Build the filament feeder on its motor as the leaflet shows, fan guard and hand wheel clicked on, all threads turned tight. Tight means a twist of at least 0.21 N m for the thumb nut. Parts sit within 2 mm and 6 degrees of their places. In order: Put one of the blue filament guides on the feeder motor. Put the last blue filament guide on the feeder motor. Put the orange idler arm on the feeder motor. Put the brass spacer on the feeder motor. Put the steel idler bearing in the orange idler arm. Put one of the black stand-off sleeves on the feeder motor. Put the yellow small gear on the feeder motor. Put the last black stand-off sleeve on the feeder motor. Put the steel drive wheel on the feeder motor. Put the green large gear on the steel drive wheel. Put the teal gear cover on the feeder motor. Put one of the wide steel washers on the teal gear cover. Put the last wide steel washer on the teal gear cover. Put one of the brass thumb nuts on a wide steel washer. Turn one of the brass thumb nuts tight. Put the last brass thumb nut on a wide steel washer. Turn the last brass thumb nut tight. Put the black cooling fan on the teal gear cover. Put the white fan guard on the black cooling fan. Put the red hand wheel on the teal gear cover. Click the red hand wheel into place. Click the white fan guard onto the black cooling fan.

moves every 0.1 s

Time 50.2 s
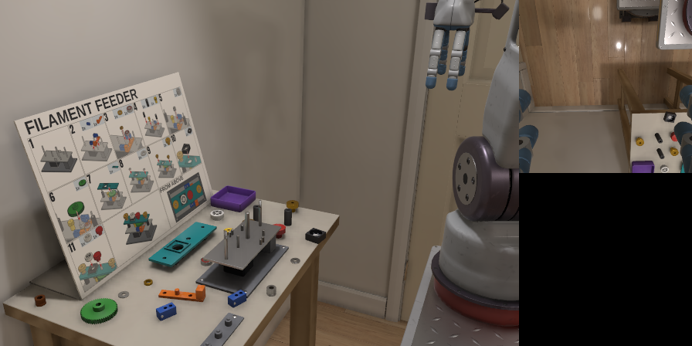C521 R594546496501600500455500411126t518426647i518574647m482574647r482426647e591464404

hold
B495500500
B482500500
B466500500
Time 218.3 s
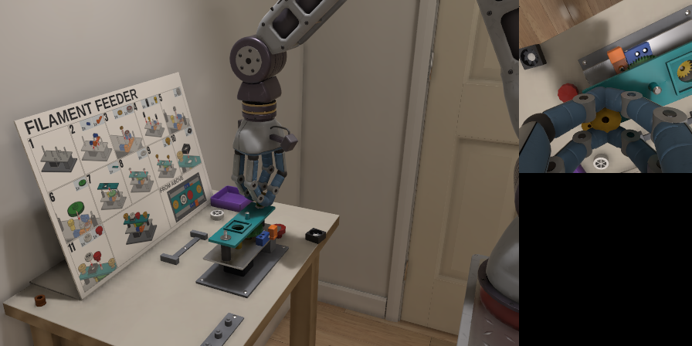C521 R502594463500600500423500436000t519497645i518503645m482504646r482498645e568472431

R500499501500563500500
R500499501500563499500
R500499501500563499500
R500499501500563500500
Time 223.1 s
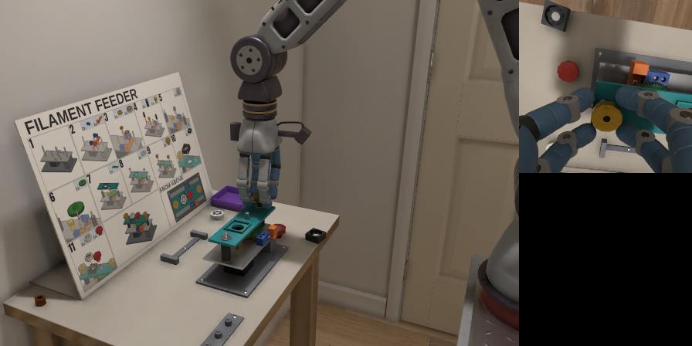C521 R502593463500600500482500402018t518483647i518517647m482517647r482483647e568472431

R500500500500438500500
R500500500500438500500
R500500500500438500500
R500500500500442500500
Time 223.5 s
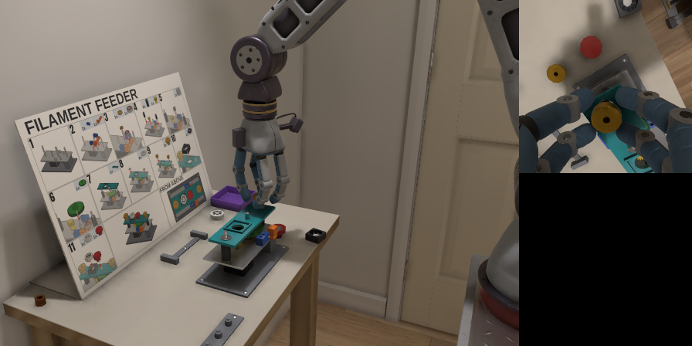C521 R502593463500600500555500417018t518483647i518517647m482517647r482483647e568472431

R500500500500462500500
R500500500500484501500
hold
R500500500500500500500
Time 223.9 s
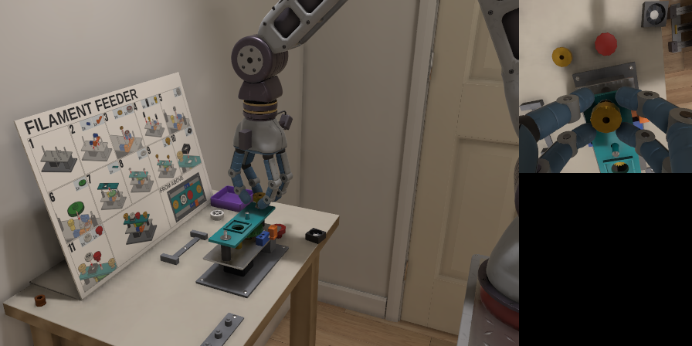C521 R502593463499600500580501440018t518483647i518517647m482517647r482483647e568472431

hold
hold
R500500500500501500500t500503500i500498500m500498500r500502500
R500500500500502500500t500506500i500495500m500494500r500505500
R500500500500503500500t500506500i500495500r500505500
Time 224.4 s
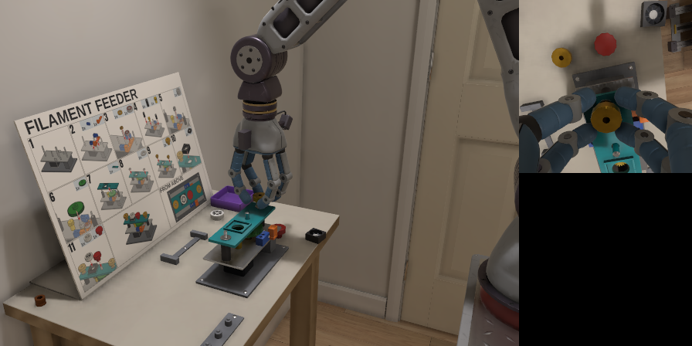C521 R502593463500600500580500440016t518485647i518516647m482516647r482484647e568472431

R500500500500503500500t500506500i500494500m500494500r500505500
R500500500500503500500t500506500i500494500m500494500r500505500
R500500500500504500500t500506500i500494500m500499500r500505500
R500500500500508500500i500494500m500500499r500505500
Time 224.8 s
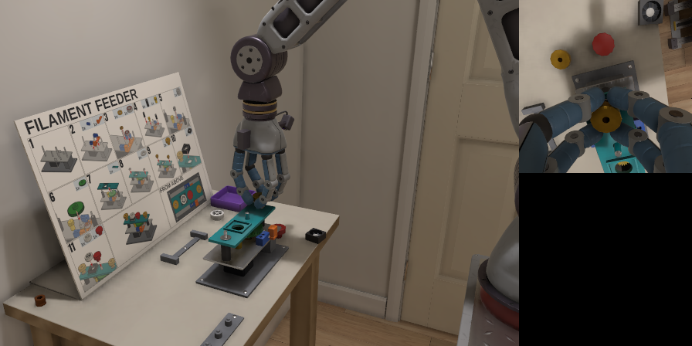C521 R502593463500600500576500435000t518493647i518509647m482511648r482490647e568472431

R500500500500514500500t500502499i500497499m500497498r500501499
R500500500500532500500t500507496i500490495m500487495r500510495
R500501500500550500500t500513493i500482490m500478491r500518491
R500500500500560500500t500518490i500475486m500474487r500524487
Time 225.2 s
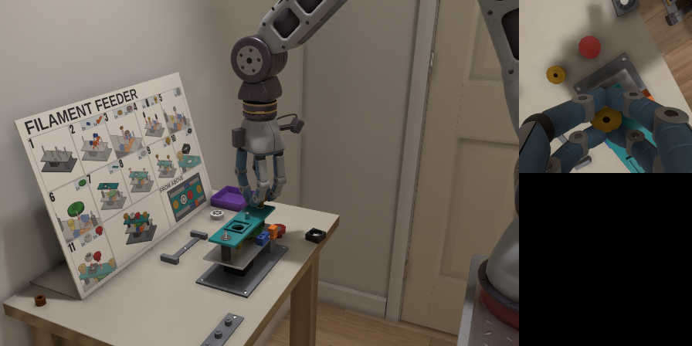C521 R502594463500600500543500410000t519497645i518503645m482507646r482494645e568472431

R500500500500563499500i500479488r500522488
R500499500500563499500
R500499500500563500500t499515492r500517490
R500499500500562500500
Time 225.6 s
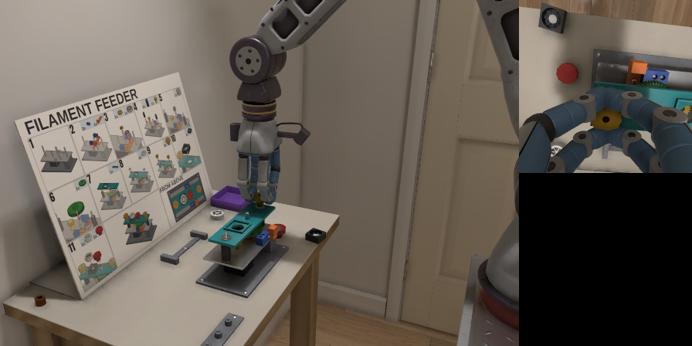C521 R502594463500600500457500409000t519497645i518503645m482504645r482498644e568472431

R500499500500563500500
R500499501500563500500
R500499501500563500500
R500499500500562500500
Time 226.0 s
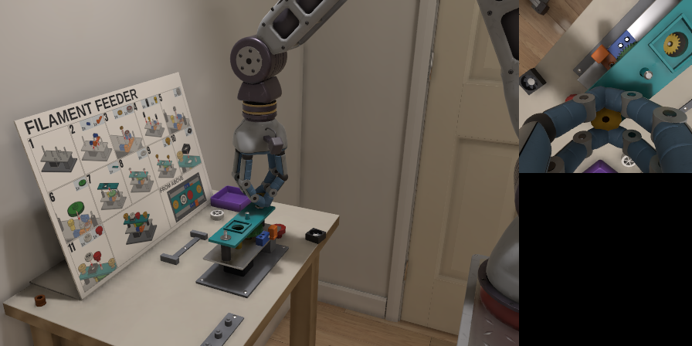C521 R502594463500600500406500465000t520497646i518503645m482505645r482498644e568472431

R500499500500562500500
R500499500500563500500
R500499501500563500500
R500499501500563500500t499511494i500487493m500486492r500511494
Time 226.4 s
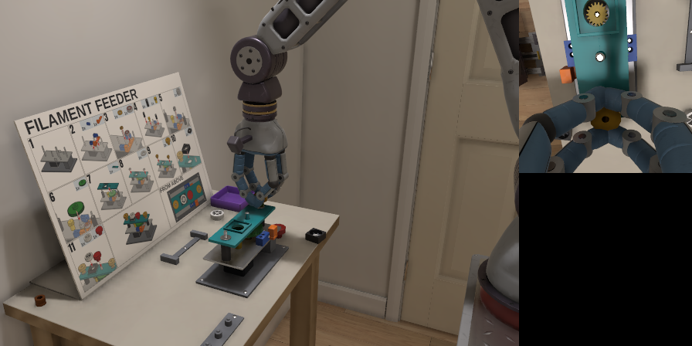C521 R502594463500600500413500550000t520497646i518503645m482504645r482498644e568472431

R500499501500562499500t499513493i500484492m500483491r500513493
R500499500500562499500t499515492i500482490m500481490r500516491
R500499500500563500500t499516491i500480488m500479488r500518489
R500499500500563500500
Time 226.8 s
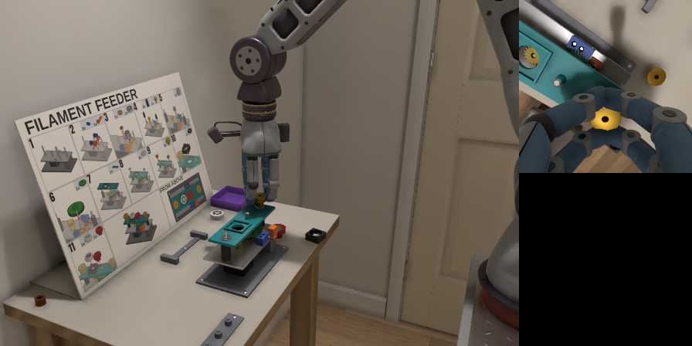C521 R502594463500600500483500599000t520496646i518503645m482504645r482498644e568472431

R500499501500563500500t499514493i500483491m500482491r500515492
R500499501500563499500t499515491i500481489m500480488r500517490
R500499500501563500500t499514493i500483491m500483491r500515492
R500499500501562500500t499516491i500481489m500480488r500517490
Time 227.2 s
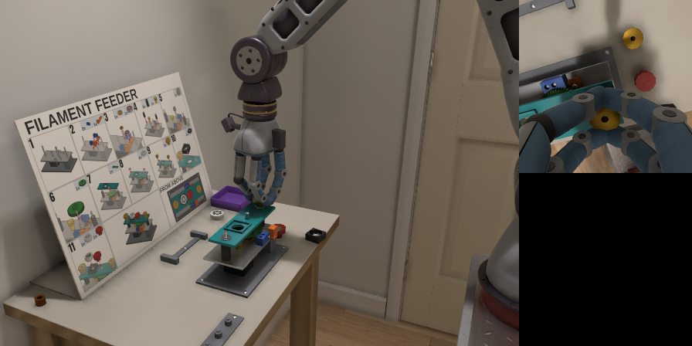C521 R502594463500600500574500567000t520496646i518502645m482504645r482498644e568472431

R500499500500562500500t499517491i500480488m500479488r500518489
R500499501499563499500
R500499501500559499500
R500499501500538500500
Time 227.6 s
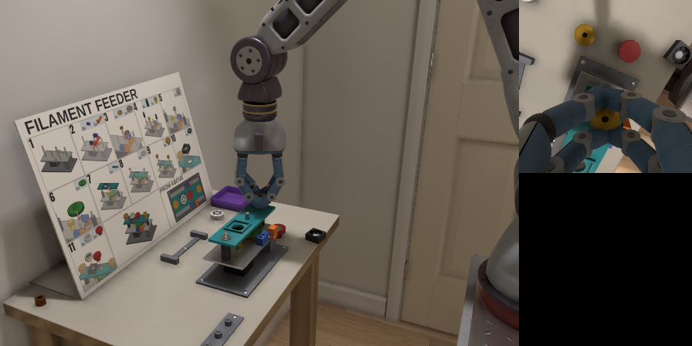C521 R502594463500600500599500487000t520496646i518502645m482504645r482498644e568472431

R500499501500515500500
R500499501500503500500
hold
hold
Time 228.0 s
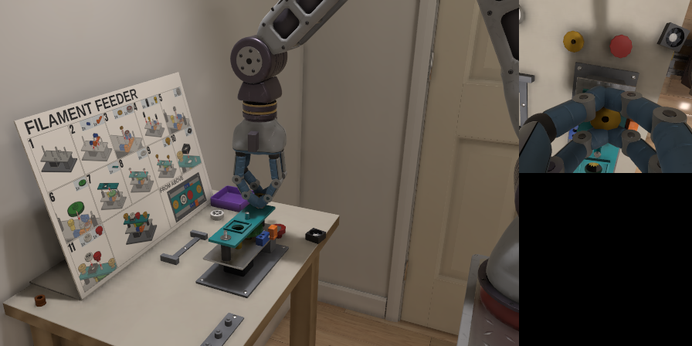C521 R502594463500600500596500473000t520496646i518503645m482504646r482498644e568472431

R500499501500493500500t499516491i500480489m500479488r500518490
R500499501500485500500t499508495i500490494m500488493r500509495
R500499501500473500500t499491499i500508500m500507499r500491501
R500499501500462500500t499479500i500521501m500520501r500478502
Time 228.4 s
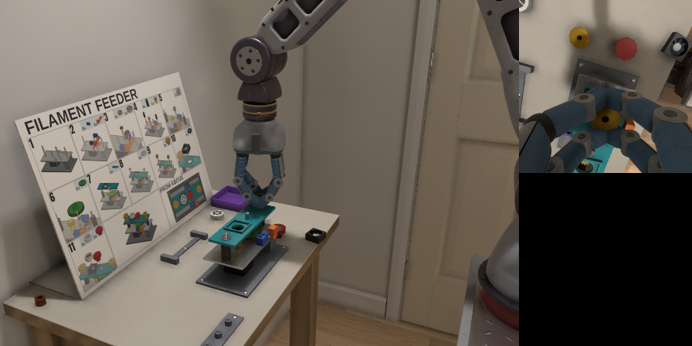C521 R502594463500600500600500492000t520497645i518504644m482503645r482497644e568472431

R500499501500451501500t499476502i500524502m500524502r500476502
R500499501500444501500i500520502m500523502r500479502
R501500500500442500500t500495501i500508501m500510501r500492501
R500500500500442500500m500502500
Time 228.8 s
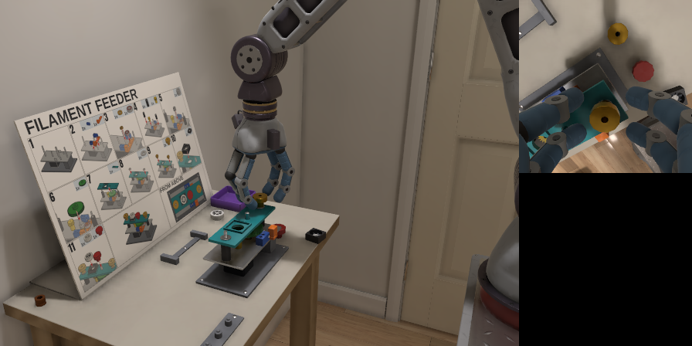C521 R502593463500600500579500561037t519474647i518527647m482528647r482473647e568472431

R500501499500441500500t500501500i500499500m500498500r500502500
R500500500500441500500m500497500
R500500500500442500500m500498500
R500500500500442501500
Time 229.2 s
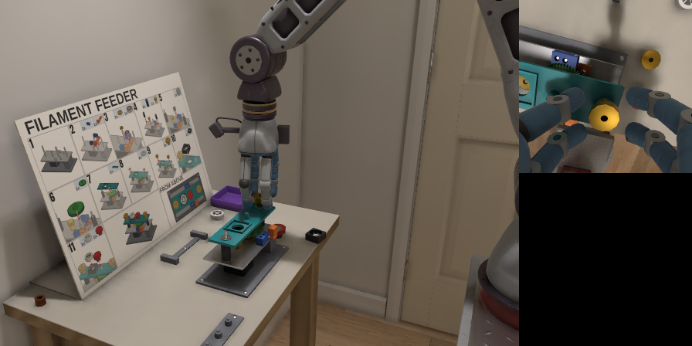C521 R502593463500600500508500600036t519474647i518526647m482526647r482474647e568472431

R500500500500441501500
R500500500500441500500
R500500500500442500500
R500500500500442500500
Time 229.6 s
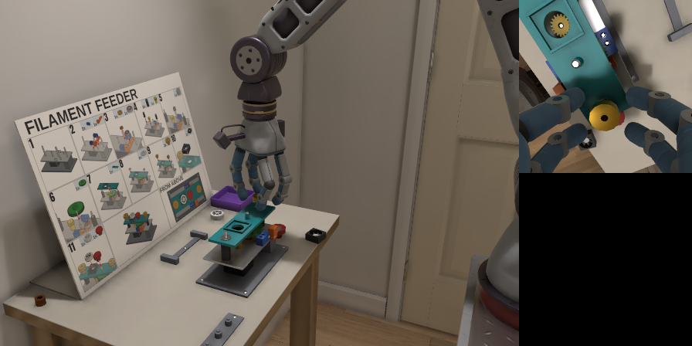C521 R502593463500600500432500573036t519475647i518526647m482526647r482474647e568472431

R500500500500442500500
R500500500500441500500
R500500500500441500500
R500500500500442500500
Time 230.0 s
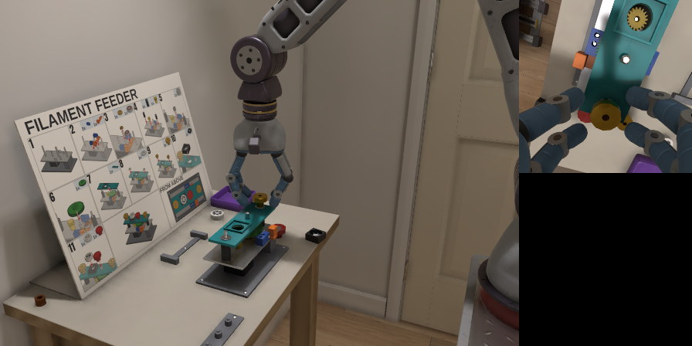C521 R502593463500600500400500510036t519475647i518526647m482525647r482474647e568472431

R500500500500442500500
R500500500500441500500
R498500501500441501500
R495500501501442502500
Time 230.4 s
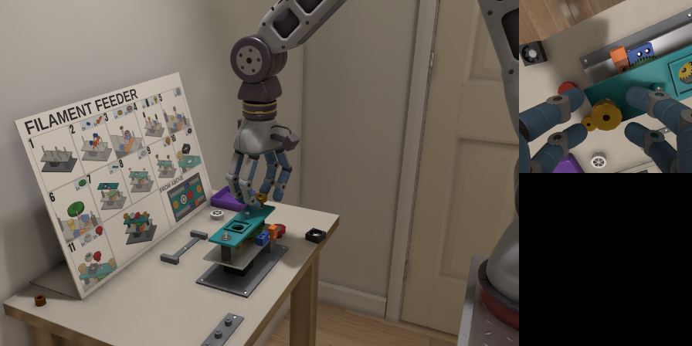C521 R502593463500600500433500426036t519475647i518526647m482525647r482474647e568472431

R493500500501442502500
R493499498501441502500
R493500495500441503500
R495499493500445503500
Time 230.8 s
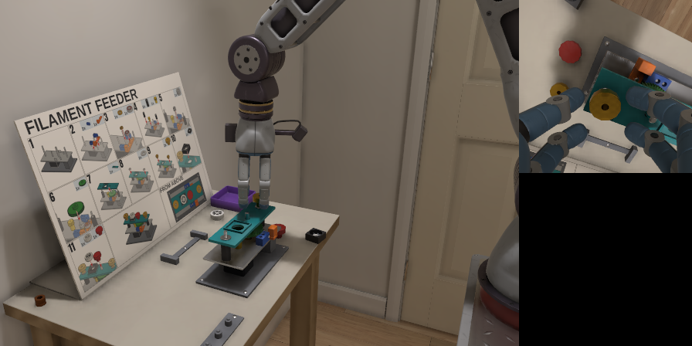C521 R499593463496600500509500400036t519475647i518526647m482525647r482474647e567472431

R497500495500465502500
R499500498500486500500
hold
R500500500500500500500
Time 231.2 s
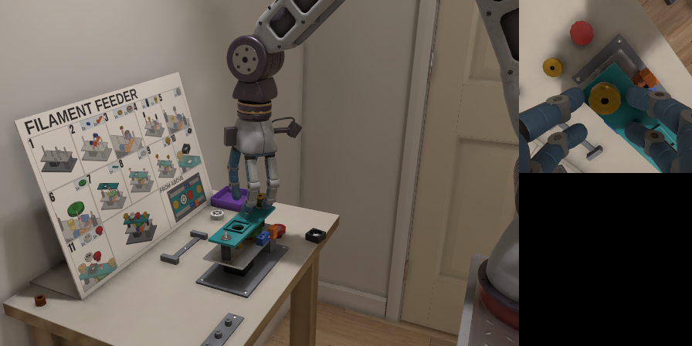C521 R498593461496600498539500408036t519475647i518526647m482525647r482474647e567472431

R500499500500499501500
R500499500500494500500
R500500499500489500500
R500500499500491500500
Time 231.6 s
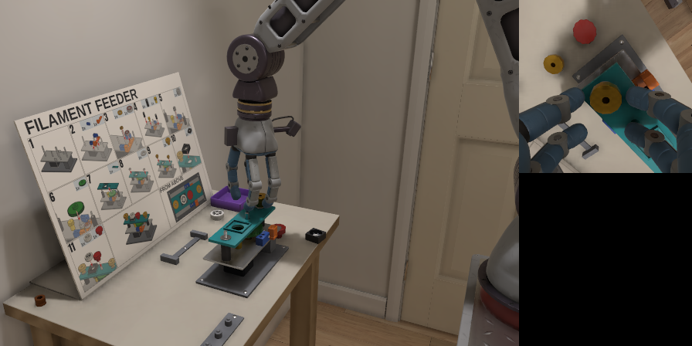C521 R498593461496600498546500411036t519475647i518526647m482525647r482474647e567472431

hold
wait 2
Rt500504500i500496500m500496500r500504500
Rt500508500i500493500m500493500r500507500
Rt500510500i500490500m500490500r500510500
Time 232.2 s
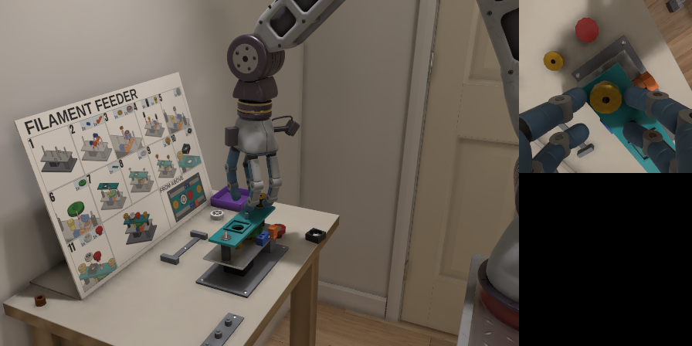C521 R498593461496600498549500413032t519477647i518524647m482524647r482476647e567472431

Rt500506500i500489500m500493500r500507500
Rt500501500i500500499m500495500r500506500
Rt500503498i500496498m500499499r500502499
R500501500t500523490i500470486m500474487r500527487
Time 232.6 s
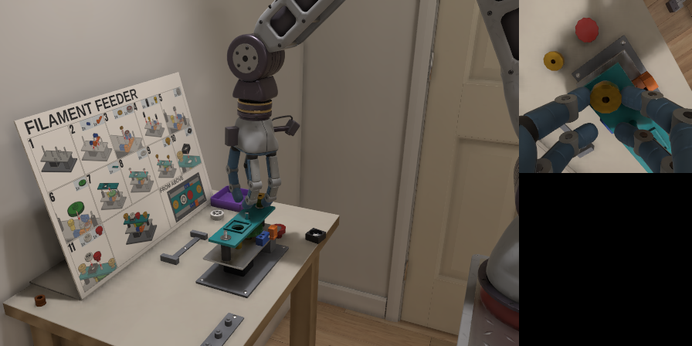C521 R498593461496600498549500413024t519481647i518521647m482515647r482485647e567472430

Rt500539476i500449464m500454465r500546464
Rt500547463i500441444m500449448r500551448
Rm500455455r500544455
Rr500544456
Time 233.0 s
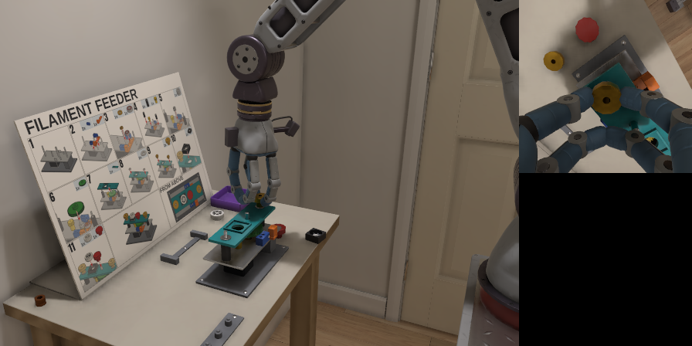C521 R498593461495600498549500413018t519484645i518519646m482504641r482496641e567472431

Rt499545465i500441445m500456457
Rt499545466
hold
hold
